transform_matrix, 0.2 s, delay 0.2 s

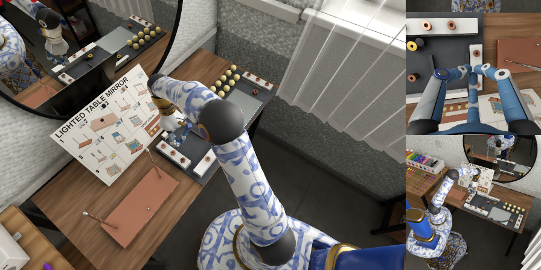R 454 -228 134, -27 19 -94, 70 71 -6, 5, tips 0 -12 145, 9 5 145, -8 5 145. Base. Camera 198 124 905, 20 -47 -86, -92 -40 0
matrix: -0.661 0.699 -0.272 0.454 0.675 0.713 0.191 -0.228 0.327 -0.057 -0.943 0.134; gripper: 0.005; thumb: 0.000 -0.012 0.145; index: 0.009 0.005 0.145; middle: -0.008 0.005 0.145
base: 0.000 0.000 0.000

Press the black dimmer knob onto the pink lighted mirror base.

matrix: -0.676 0.701 -0.227 0.441 0.680 0.712 0.175 -0.248 0.284 -0.036 -0.958 0.130; gripper: 0.015; thumb: 0.000 -0.015 0.147; index: 0.014 0.008 0.147; middle: -0.014 0.007 0.146
